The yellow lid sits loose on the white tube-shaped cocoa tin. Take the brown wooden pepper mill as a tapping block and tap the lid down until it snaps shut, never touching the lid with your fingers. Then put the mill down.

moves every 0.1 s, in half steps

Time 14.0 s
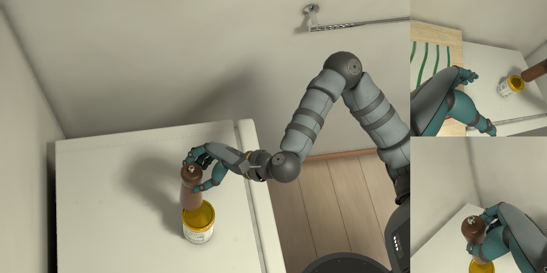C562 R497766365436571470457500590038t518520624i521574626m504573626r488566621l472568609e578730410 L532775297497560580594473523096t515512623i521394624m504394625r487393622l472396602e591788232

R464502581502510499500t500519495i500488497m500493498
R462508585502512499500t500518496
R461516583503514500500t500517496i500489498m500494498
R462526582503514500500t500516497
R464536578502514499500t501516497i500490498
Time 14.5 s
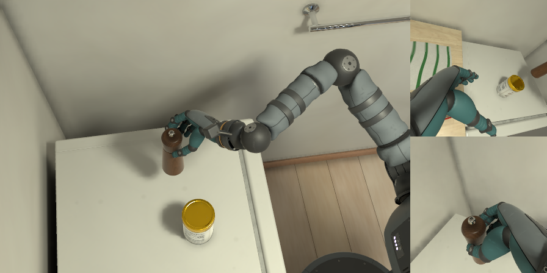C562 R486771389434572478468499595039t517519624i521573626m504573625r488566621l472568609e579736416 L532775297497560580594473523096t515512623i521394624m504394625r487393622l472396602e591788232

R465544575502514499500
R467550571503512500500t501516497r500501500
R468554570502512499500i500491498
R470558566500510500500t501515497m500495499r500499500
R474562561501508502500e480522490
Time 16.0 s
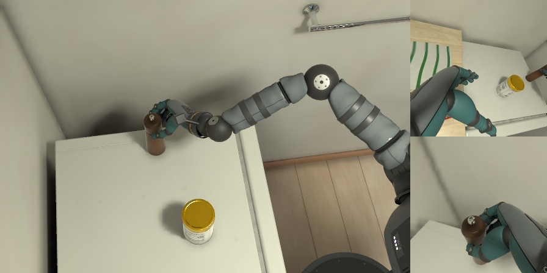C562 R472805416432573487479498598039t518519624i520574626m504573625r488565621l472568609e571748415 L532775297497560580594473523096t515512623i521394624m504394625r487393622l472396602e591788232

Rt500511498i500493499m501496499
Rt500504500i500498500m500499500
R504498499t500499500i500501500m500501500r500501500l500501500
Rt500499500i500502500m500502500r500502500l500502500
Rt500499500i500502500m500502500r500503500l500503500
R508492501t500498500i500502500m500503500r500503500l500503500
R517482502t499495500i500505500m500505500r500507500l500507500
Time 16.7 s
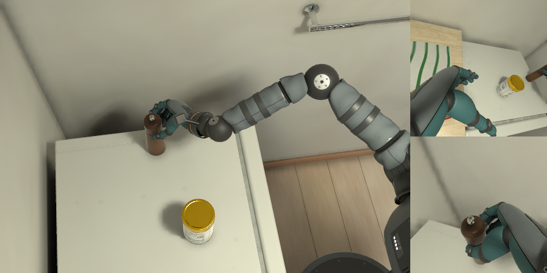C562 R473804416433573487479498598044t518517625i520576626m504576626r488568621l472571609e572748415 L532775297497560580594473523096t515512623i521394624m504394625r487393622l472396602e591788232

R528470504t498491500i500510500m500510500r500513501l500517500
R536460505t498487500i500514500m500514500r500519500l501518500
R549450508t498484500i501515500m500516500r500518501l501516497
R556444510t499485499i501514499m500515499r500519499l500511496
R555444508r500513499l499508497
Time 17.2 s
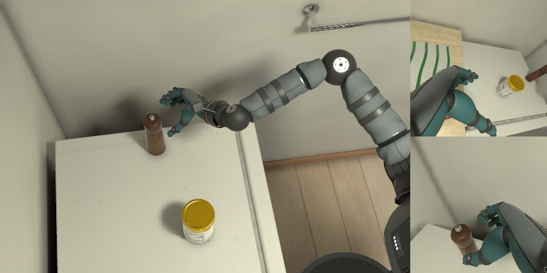C562 R483793418432572487479498598084t515497625i521596626m504596626r487594622l473594607e583745424 L532775298497560580594473523096t515512623i521394624m504394625r487393622l472396602e591788232

R550448507t500496500m500504500l500505498
R541458504l500503499
R531470504
R517484502
hold
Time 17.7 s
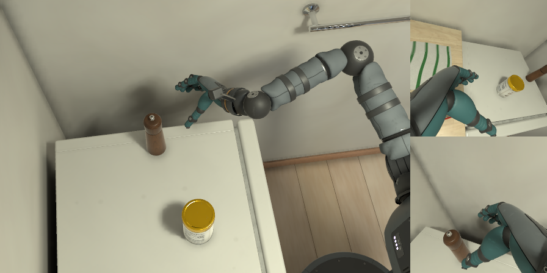C562 R493783420432573487479498598092t515493625i521600625m504600626r487601621l472600605e592746429 L532775298497560580594473523096t515512623i521394624m504394625r487393622l472396602e591788232

hold
hold
hold
hold
hold
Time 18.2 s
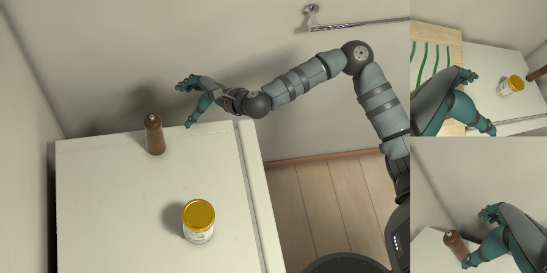C562 R493783420433573487479498598092t515493625i521600625m504600626r487601621l472600605e592746429 L532775298497560580594473523096t515512623i521394624m504394625r487393622l472396602e591788232

R503498498
hold
hold
hold
hold
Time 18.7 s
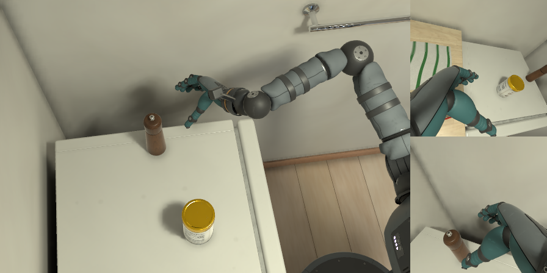C562 R493783420432573487479498598092t515493625i521600625m504600626r487601621l472600605e592745429 L532775298497560580594473523096t515512623i521394624m504394625r487393622l472396602e591788232

done
